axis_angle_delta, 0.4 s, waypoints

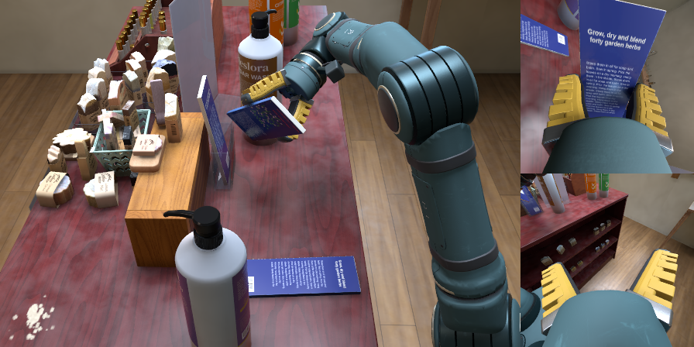R 384 -93 244, 59 73 -35, 81 -56 19, 87. L 282 537 193, -80 46 -38, 8 71 70, 63. Camera -420 376 700, 73 18 -66, 23 -97 -2

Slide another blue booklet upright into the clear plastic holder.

right position: 0.0 0.0 0.0
left position: 2.8 2.9 2.1; rotation: -0.15 0.69 -0.71 29.2; gripper: 5.3
